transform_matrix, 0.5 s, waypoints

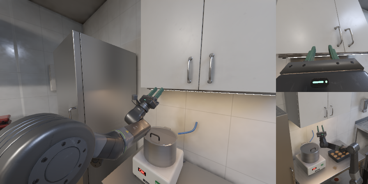R 141 -575 1398, -28 -70 66, -93 37 0, 44. Camera -112 -73 1440, 63 -77 -10, -77 -63 0
matrix: 0.242 -0.930 -0.277 0.141 0.613 0.368 -0.699 -0.575 0.752 -0.001 0.660 1.398; gripper: 0.044

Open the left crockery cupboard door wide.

matrix: 0.251 -0.916 -0.314 0.036 0.568 0.402 -0.718 -0.575 0.784 0.002 0.621 1.455
